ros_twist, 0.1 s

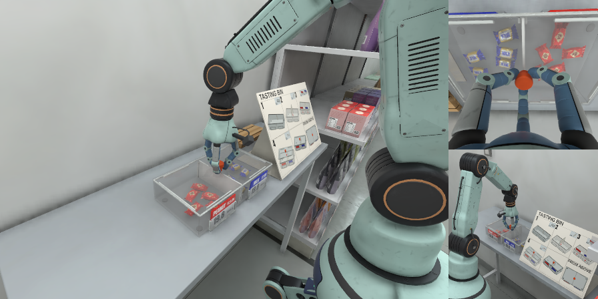R 361 19 87, -1 -3 -100, 65 76 -3, 19, tips 0 -16 146, 16 9 145, -15 9 146. Base. Camera 104 464 413, 42 -78 -47, -85 -52 8

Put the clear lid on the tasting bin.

twist: {linear: {x: -0.001, y: 0.000, z: 0.009}, angular: {x: 0.00, y: 0.00, z: 0.00}}
gripper: {position: 0.004}
thumb: {thumb_x: 0.000, thumb_y: -0.051, thumb_z: 0.025}
index: {index_x: 0.052, index_y: 0.034, index_z: 0.034}
middle: {middle_x: -0.045, middle_y: 0.031, middle_z: 0.030}
cmd_vel: {linear: {x: 0.000, y: 0.000}, angular: {z: 0.00}}
